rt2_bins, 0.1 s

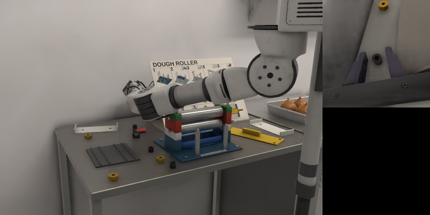R 682 -546 26, -38 -74 -56, -89 46 0, 34. Base. Camera 266 776 400, 30 -92 -25, -95 -31 0

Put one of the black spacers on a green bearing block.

0 128 128 127 128 128 128 176 128 128 128
